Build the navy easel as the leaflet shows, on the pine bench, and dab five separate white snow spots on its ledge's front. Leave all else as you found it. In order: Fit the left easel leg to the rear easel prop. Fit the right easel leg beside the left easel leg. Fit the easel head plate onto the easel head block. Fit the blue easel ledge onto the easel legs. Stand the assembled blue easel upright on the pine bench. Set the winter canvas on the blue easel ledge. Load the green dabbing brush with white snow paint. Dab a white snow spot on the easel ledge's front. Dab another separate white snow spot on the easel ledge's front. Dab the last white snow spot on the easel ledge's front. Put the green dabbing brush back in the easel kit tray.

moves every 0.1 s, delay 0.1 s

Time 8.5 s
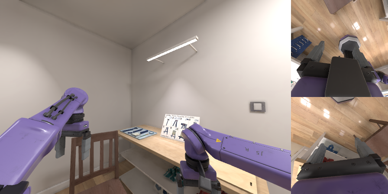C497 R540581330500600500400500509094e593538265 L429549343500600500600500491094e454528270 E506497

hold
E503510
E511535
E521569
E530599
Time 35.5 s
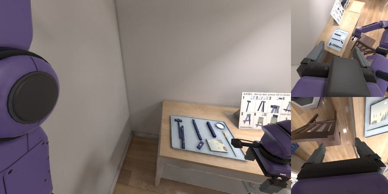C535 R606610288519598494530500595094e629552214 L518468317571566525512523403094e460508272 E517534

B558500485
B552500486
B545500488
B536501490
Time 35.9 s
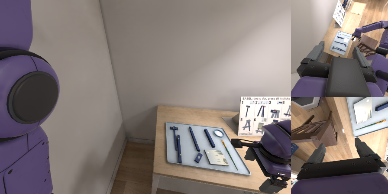C535 R606610288519598494530500595094e629552214 L518468317571566525512523403094e459508272 E517534

B527501493
B517501494
hold
B501501507
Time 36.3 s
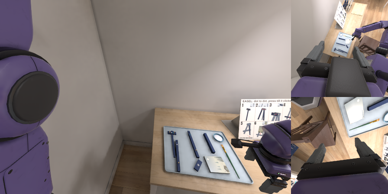C535 R606610288519598494530500595094e629552213 L518469317571566524512523403094e459508271 E517534

B500501524
B500501543
R498500503 L497501504 B500501557
R498500504 B500501565
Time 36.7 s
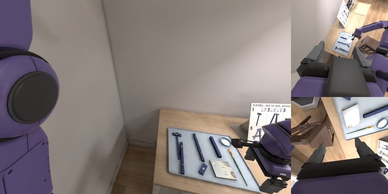C534 R606610288519598494530500595094e629552215 L518468317571566525512523404094e459508272 E517534

L497500501 B500501568
B499501567
B499501560
B500501548
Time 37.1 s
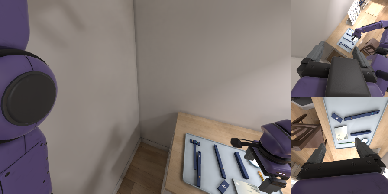C534 R606609288519598494530500595094e629551215 L517468317572565525512523403094e460508271 E517534

B500501532
R501501500 L502501501 B500501514
R502500498 L503500499
hold
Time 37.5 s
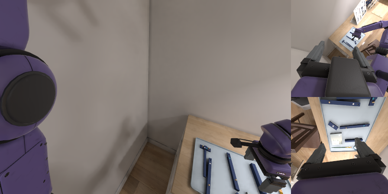C535 R606609288519598494530500595094e629551214 L517468317572565525512523403094e460508271 E517534

R501500498
hold
hold
hold
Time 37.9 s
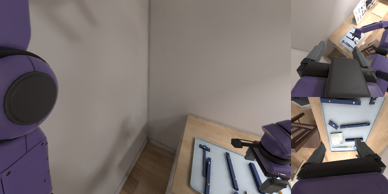C534 R606609288519598494530500595094e629552214 L517468316571565525512523404094e460508272 E517534

hold
hold
B500500500 E494502
E476505
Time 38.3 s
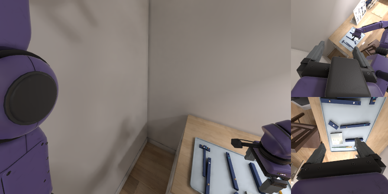C535 R606610288519598494530500596094e629552215 L517468317571565525512523404094e459508272 E517534

E448510
E416515
E386520
E362525
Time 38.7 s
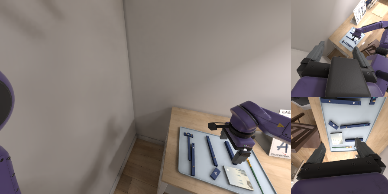C537 R589609311520598499507500600094e629551245 L497467319564565541534523409094e451507262 E504537

E348527
E345528
E352527
E369524
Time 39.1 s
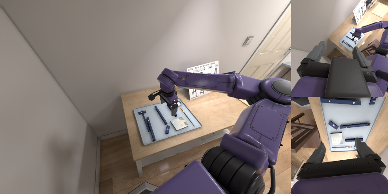C544 R514606352516598512440500580094e587548328 L439465296521565573586523454094e442505223 E463544

E395519
E428513
hold
hold
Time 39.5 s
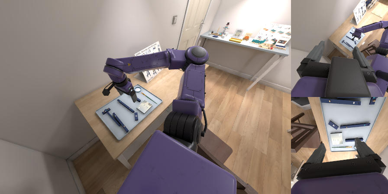C548 R469605349510598517415500552094e546547354 L420464271493565575597523488094e449503204 E441548

hold
hold
hold
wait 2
R493511497499514501460
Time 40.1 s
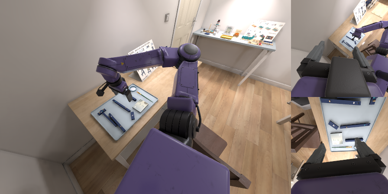C548 R467605349510598517414500551094e543547355 L419464269492565575597523490094e449503203 E440548

R486522495498529502460
R480532493497540503460
R478535492496545504473
R477537492497547505500
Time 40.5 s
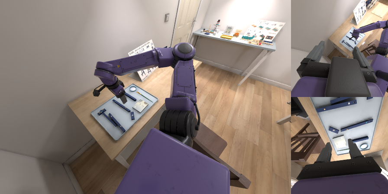C548 R462613347513599511437500577034e536547356 L419464269492565575597523490094e449503203 E440548

R477537492497547505500
R476537492498547506500
R476536492499547506500
R475536493500548506500
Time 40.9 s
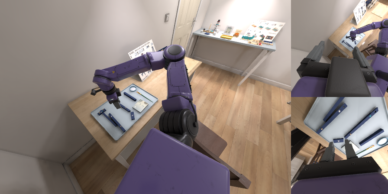C548 R454624345511599502483500598034e529550358 L419463269492565575597523490094e449503203 E440548

R475536494500548506500
R475537494501548506500
R475537494501548506500
R476537494502547506500
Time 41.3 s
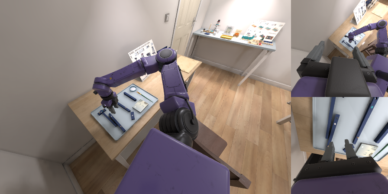C548 R448634343506600499528499596034e524553359 L419464269492565575597523490094e449503203 E440548

R476534494503545506500
R483525496502533504500
R490514497
hold
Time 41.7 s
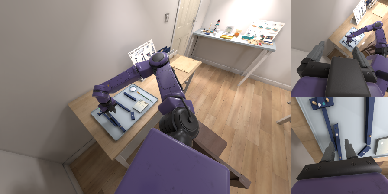C548 R441645341501600500568500574034e516558359 L419464269492565575597523490094e449503203 E440548

R499502499500503501500
hold
hold
hold
R498511500
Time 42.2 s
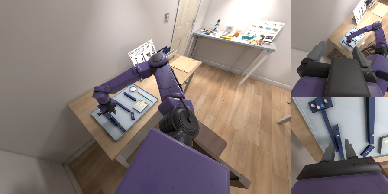C548 R440645341500600500570500572034e516559359 L419464269492565575597523490094e449503203 E440548

R497522500
R498527500
R499525500
R500518500
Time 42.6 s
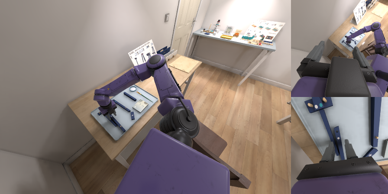C548 R440652341500600500570500572034e513561359 L419464269492565575597523490094e449503203 E440548

R500512500
hold
hold
hold
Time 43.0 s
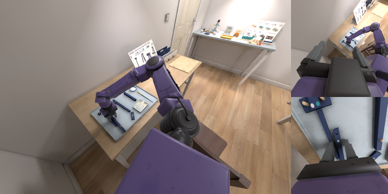C548 R440655341500600500570500572034e512562359 L419463269492565575597523490094e449503203 E440548

hold
R500500500500500500466
hold
hold
hold
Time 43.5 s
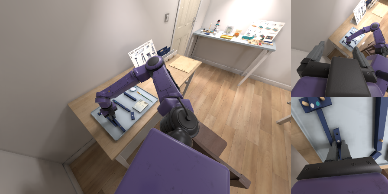C548 R440655341500600500570500572014e512562359 L419464269492565575597523490094e449503203 E440548

R498490500
R496472501
R484464502500502500500
R468470504500506500500
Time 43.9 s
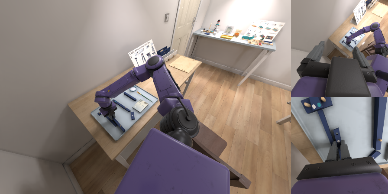C549 R439651341500600500570500572014e513560359 L419464269492565575597523490094e449503203 E440548

R452486507500509500500
R440500508500511500500
R446508507500510500500
R464507504
